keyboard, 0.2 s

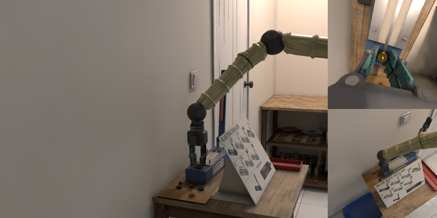R 136 597 1750, 1 100 0, 89 -1 -45, 31. Base. Camera 691, -1 19 98, 100 3 0

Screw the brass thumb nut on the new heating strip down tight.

> a1 q9 x15
